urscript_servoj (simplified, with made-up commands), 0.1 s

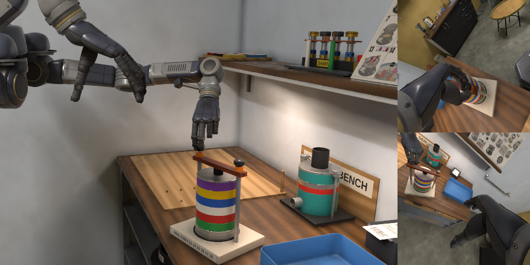R joints 103 97 -45 102 105 -95 7, 340 -431 474, 0 0 -100, 100 0 0, 96, tips 15 -12 123, 21 106 124, 4 106 125, -13 107 122, -28 104 102. L joints -9 88 -68 21 105 -89 -80, 583 -81 274, 0 0 -100, 34 94 0, 20, tips 15 -30 124, 24 -65 125, 6 -64 125, -10 -43 56, -22 -42 51. Torso joints 667. Base. Camera 379 -1206 589, 17 96 -24, 99 -17 2
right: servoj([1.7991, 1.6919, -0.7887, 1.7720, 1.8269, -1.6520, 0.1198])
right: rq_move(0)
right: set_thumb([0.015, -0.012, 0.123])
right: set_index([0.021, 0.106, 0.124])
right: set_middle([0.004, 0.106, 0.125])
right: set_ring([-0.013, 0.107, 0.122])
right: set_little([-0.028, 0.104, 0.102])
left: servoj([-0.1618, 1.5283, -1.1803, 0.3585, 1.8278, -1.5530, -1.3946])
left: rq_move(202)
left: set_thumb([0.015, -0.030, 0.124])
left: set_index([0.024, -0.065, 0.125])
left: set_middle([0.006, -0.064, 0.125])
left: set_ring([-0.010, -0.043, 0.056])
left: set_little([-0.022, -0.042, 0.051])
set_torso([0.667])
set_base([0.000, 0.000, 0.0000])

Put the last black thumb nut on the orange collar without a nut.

right: servoj([1.7983, 1.6948, -0.7868, 1.7686, 1.8289, -1.6538, 0.1197])
left: servoj([-0.0871, 1.5089, -1.2094, 0.5128, 1.8303, -1.4669, -1.2306])
left: rq_move(237)
left: set_thumb([0.015, -0.033, 0.123])
left: set_index([0.024, -0.064, 0.124])
left: set_middle([0.006, -0.063, 0.124])
left: set_little([-0.021, -0.042, 0.051])
set_torso([0.665])
set_base([0.000, 0.000, -0.0001])
